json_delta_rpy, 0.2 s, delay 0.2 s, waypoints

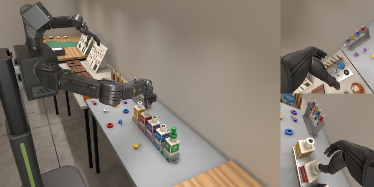R 591 -278 171, 0 0 -100, 87 49 0, 34, tips 13 16 104, 20 63 105, 5 62 105, -8 33 55, -18 32 50. L 481 302 416, 0 0 -100, -100 0 0, 81, tips 13 10 103, 18 -89 104, 3 -90 105, -11 -90 102, -24 -88 86. Base. Camera -93 -1189 829, 50 74 -45, 84 -55 4

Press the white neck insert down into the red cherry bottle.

{"right": {"position": {"x": -4.1, "y": -2.4, "z": -6.7}, "rotation": {"roll": 0.0, "pitch": 0.4, "yaw": -0.3}, "grip": 0.43, "thumb": {"thumb_x": -0.1, "thumb_y": -0.3, "thumb_z": -0.1}, "index": {"index_x": 0.0, "index_y": 0.1, "index_z": 0.0}, "middle": {"middle_x": 0.0, "middle_y": 0.1, "middle_z": 0.0}, "ring": {"ring_x": -0.2, "ring_y": 0.2, "ring_z": -0.3}, "little": {"little_x": 0.2, "little_y": -0.2, "little_z": -0.2}}, "left": {"position": {"x": 0.3, "y": 0.6, "z": -0.4}}}
